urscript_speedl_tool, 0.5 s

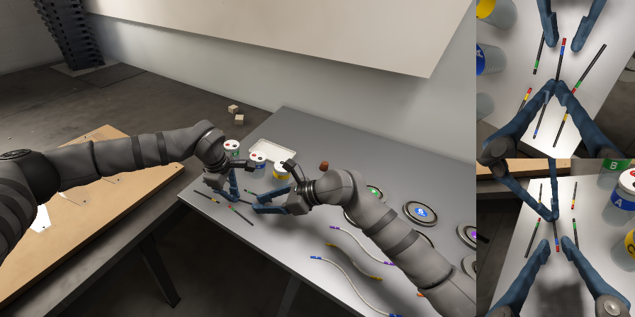R 68 558 435, -69 65 31, 41 0 91, 22. L -13 566 470, 26 96 11, -37 21 -91, 0. Camera 582, 0 66 76, 100 0 0

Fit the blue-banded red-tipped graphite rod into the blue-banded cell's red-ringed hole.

speedl(in_tool([0.000, 0.000, -0.001, 0.00, 0.00, 0.00]), a=5) # right
rq_move(210) # right
speedl(in_tool([-0.003, -0.001, 0.000, 0.00, 0.03, -0.02]), a=5) # left
rq_move(255) # left
